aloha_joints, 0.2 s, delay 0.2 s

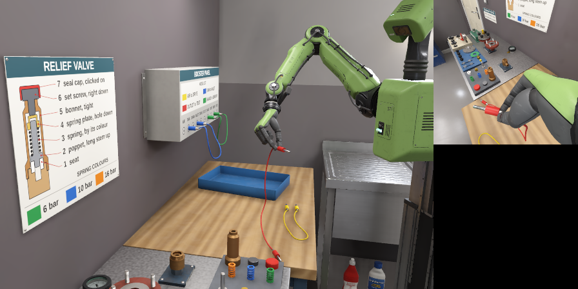R joints -25 137 124 21 152, 416 -178 307, -35 46 -82, 92 32 -21, 0, tips 16 35 125, 16 54 126, 6 44 65, -10 42 58. Torso joints 772. Base. Camera 799 1072 599, -13 -97 -22, -99 14 1
[-0.441, 2.384, 2.157, 0.360, 2.656, 0.00, 0.016, 0.035, 0.125, 0.016, 0.054, 0.126, 0.006, 0.044, 0.065, -0.010, 0.042, 0.058, 0.772, 0.000, 0.000, 0.000]

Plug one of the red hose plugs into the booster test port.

[-0.450, 2.377, 2.162, 0.344, 2.648, 0.00, 0.017, 0.044, 0.123, 0.017, 0.046, 0.124, 0.006, 0.044, 0.065, -0.010, 0.042, 0.058, 0.820, 0.000, 0.000, 0.000]
